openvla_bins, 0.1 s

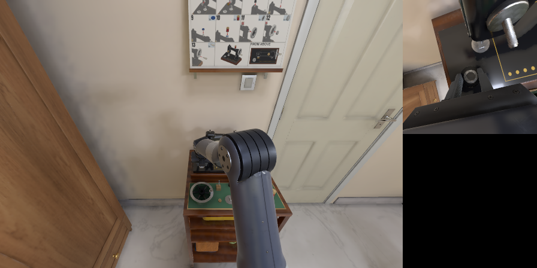R 3 177 796, 0 56 83, 100 -1 1, 36. Base. Head 0 32. Camera 644, 0 -85 -53

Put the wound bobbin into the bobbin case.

127 124 120 128 128 128 85 128 128 128 128 128
